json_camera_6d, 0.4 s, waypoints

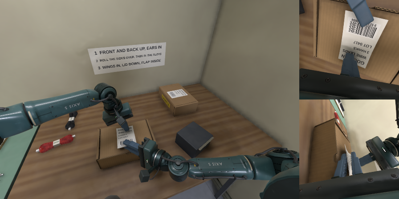R -88 179 500, -87 -20 46, -5 -87 -48, 12. L -106 129 575, 23 73 64, -93 35 -6, 0. Base. Camera 536, 0 -80 -60
{"right": {"position": [-0.088, 0.179, 0.500], "rotation": [-0.498, 0.441, -0.746, -0.050, -0.874, -0.483], "gripper": 0.012}, "left": {"position": [-0.106, 0.129, 0.575], "rotation": [0.273, 0.581, -0.767, -0.933, 0.355, -0.064], "gripper": 0.000}, "base": [0.000, 0.000, 0.000]}

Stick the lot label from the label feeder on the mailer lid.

{"right": {"position": [-0.059, 0.185, 0.486], "rotation": [-0.499, 0.441, -0.746, -0.051, -0.874, -0.483], "gripper": 0.012}, "left": {"position": [-0.104, 0.130, 0.566], "rotation": [0.272, 0.578, -0.769, -0.933, 0.354, -0.064], "gripper": 0.000}, "base": [0.000, 0.000, 0.000]}
